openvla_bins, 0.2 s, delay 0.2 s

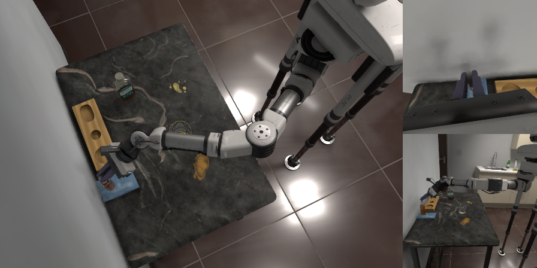R -332 144 1216, -67 61 41, -55 -79 28, 12. Base. Camera 2102, 2 -34 -94

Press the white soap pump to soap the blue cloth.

128 132 140 128 128 128 1 128 128 128
